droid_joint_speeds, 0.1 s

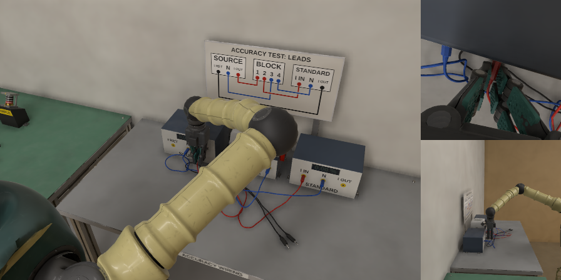R joints 114 28 55 95 -69 -66 53, 784 -93 66, -1 0 -100, 5 -100 0, 11. Torso joints 641. Base. Camera -143 -604 975, 71 35 -61, 42 -91 -4

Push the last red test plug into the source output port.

[0.00, 0.01, 0.00, 0.01, 0.00, 0.00, 0.00, 1.00, -0.001, 0.000, 0.000, 0.00]
